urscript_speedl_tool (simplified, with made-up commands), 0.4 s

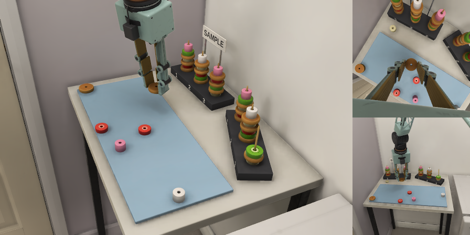R -46 541 921, 11 98 14, 74 1 -67, 45. Camera 659, 1 58 81, 100 -2 0

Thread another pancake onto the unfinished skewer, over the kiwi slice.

speedl(in_tool([0.012, 0.232, -0.045, -0.06, 0.00, 0.32]), a=5)
rq_move(190)
